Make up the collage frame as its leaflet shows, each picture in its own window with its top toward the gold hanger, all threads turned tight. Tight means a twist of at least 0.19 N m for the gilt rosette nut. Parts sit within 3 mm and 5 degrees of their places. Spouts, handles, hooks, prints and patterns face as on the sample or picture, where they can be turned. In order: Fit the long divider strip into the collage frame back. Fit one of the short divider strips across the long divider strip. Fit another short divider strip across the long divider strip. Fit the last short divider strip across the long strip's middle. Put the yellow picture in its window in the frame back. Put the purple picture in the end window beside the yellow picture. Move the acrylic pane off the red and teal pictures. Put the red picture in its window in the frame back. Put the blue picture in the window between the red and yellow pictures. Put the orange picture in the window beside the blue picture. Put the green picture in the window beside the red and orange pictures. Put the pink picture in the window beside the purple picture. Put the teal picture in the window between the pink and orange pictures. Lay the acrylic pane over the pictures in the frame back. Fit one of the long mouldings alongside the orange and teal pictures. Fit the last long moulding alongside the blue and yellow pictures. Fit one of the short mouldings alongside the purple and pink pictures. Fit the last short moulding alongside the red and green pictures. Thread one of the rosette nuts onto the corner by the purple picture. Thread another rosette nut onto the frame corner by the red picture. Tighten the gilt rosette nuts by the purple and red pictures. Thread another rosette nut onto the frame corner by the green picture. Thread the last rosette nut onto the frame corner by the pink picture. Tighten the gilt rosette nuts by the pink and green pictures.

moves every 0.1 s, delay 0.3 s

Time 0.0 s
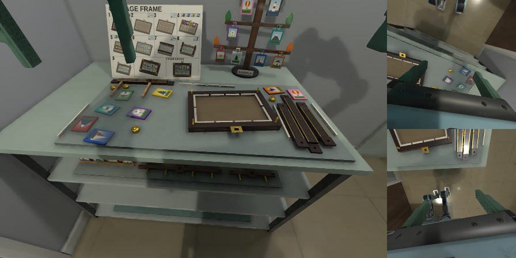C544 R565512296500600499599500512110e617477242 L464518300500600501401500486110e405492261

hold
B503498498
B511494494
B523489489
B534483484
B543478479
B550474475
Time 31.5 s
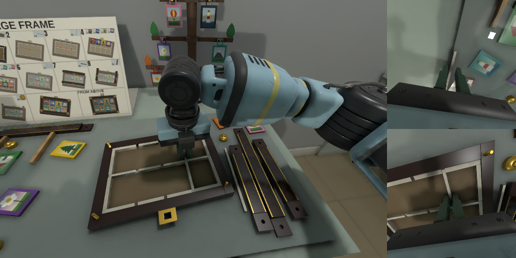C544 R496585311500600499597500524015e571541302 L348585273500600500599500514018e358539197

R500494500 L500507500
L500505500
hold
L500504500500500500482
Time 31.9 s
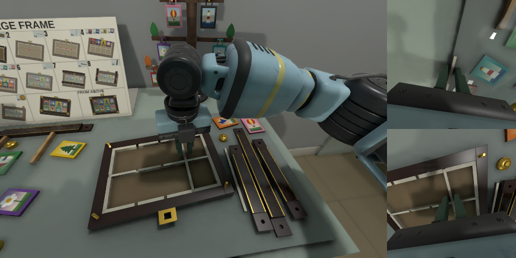C544 R496580311500600500597500524015e571538302 L348589273500600500599500514018e358539198

hold
hold
R499500500
hold
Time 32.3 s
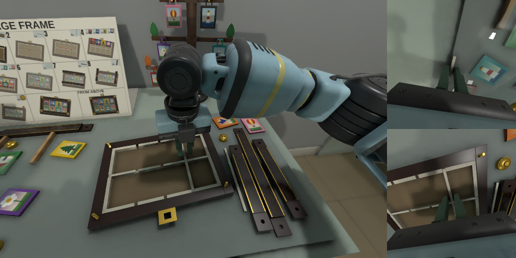C544 R496580311500600500597500524015e571538302 L347589273500600500599500514005e358539198

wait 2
R501486501 L494504498
R507474501500501500508 L488501497
R527478501500503500500 L489487496
R548490502500506500500 L497471498
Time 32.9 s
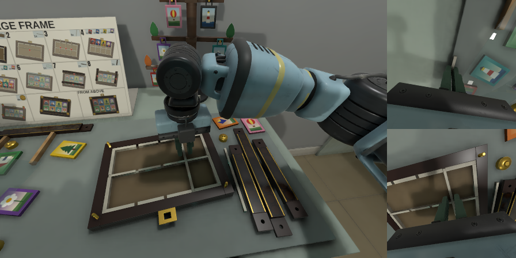C544 R496578311500600500597500524015e571537302 L347589273500600500599500514005e358539197

R560498503500507500500e557500488 L509460503
R558506502500507500500 L520461506
R537518501 L535474511500499500500
R515527500 L549488515500498500500
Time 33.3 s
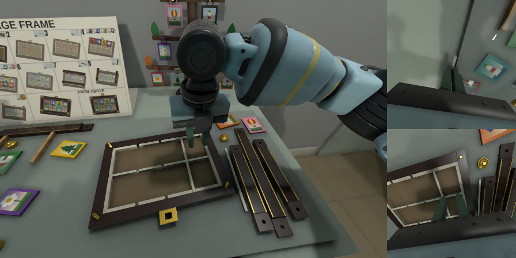C544 R510572312500600500598500518023e588535299 L345581272500600501599500514005e358538198

R503519501500500499500 L557497518
R500506501e501502500 L559500519499499500500e502491525
L561500519e503489529
L560499518500498499500e505489532
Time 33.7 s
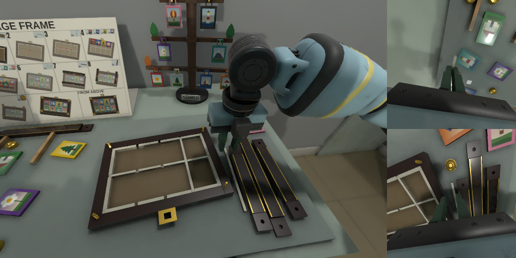C544 R524580313500600500599500514023e598540296 L365572279499600501599500516005e358536205

L561501518500498499500e507489535
L559501519e511488541
L561500519500499500500e515487545
R500501500 L561500519500498500500e518486545
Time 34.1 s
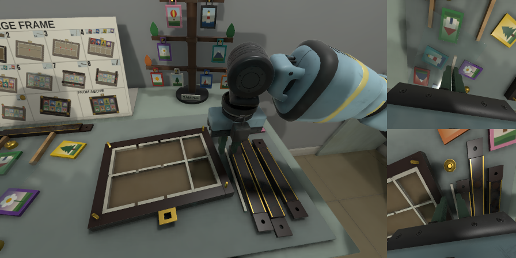C544 R523580313500600500599500514023e597539296 L388571287500600500598500518005e360530219

L560500519500498499500
L560500519500498499500
L560500519
L561500519500499500500e535490545
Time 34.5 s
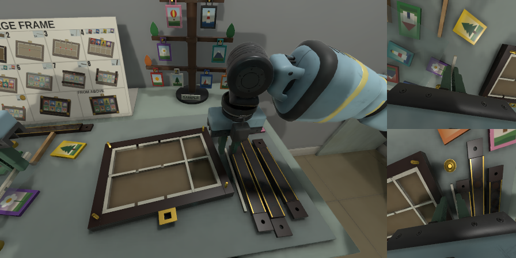C544 R523580313500600500599500514023e597539296 L414572295499600500598501520005e368525239

L561500519500498500500e540489543
L559500519e542491539
L556504518501499499500e543495535
L550509516501499499500
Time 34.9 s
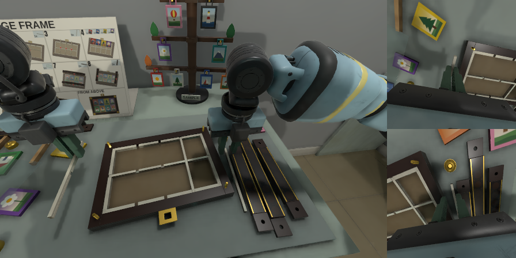C544 R523580313500600500599500514023e597539296 L440572304499600500597501522005e383521259

L530520509
L510527504
L500521500
L499507500
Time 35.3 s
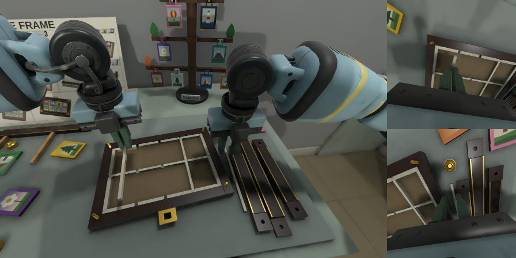C544 R523580313500600500599500514023e597539296 L463574312500600500597500524005e398521272

hold
hold
hold
hold
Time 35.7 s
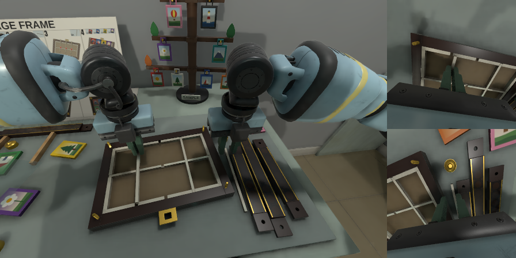C544 R523580313500600500599500514023e597539296 L464581312500600501597500524005e398524272

hold
L499500500
L496500500502499501500
L494501500504499501500
L495502500
L497503500
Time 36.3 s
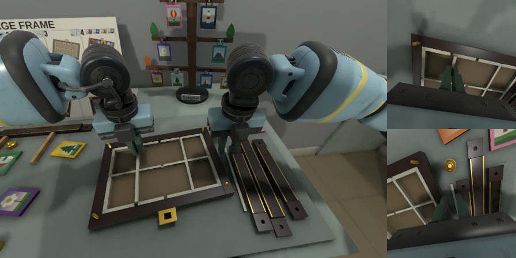C544 R523580313500600500599500514023e597539296 L463581312499600503597500525005e398523272

L499504500
L501503499
L501503498
L501504499498500500500
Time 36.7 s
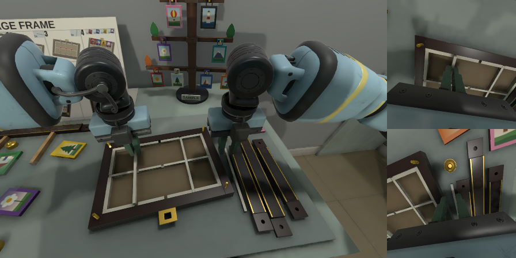C544 R523580313500600500599500514023e597539296 L462582312499600504597500525005e396524271

L500504500
L500503500499500500500
L500503500
L500504500499500499500
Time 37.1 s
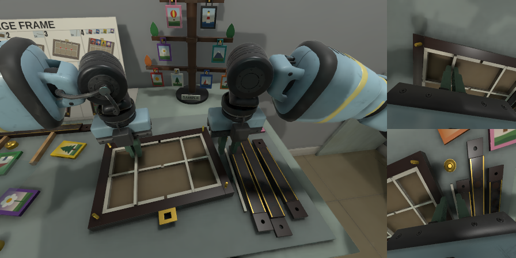C544 R523580313500600500599500514023e597539296 L462584312499600502597500525005e397525271

L501504500
L500505501
L500505501
hold
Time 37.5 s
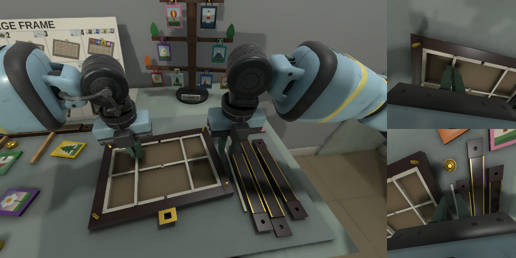C544 R523580313500600500599500514023e597539296 L462585312500600501597499525005e397526272

L500505500
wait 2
L500504500
L500502500
L500499500
